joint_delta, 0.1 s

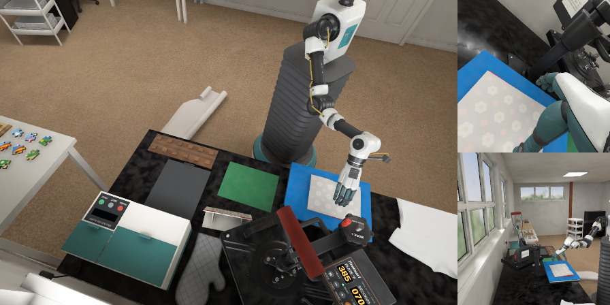R joints 41 20 64 -10 -79 43, 592 -481 213, 0 0 -100, 60 -80 0, 96, tips 15 -19 119, 21 113 120, 4 114 120, -12 114 117, -28 110 98. Torso joints 426. Base. Camera 635 -1170 1124, -43 36 -83, 58 81 4

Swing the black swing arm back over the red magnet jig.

R485529536552521450498t500512506i500488505m500489505r500489505l500489507 B500500500
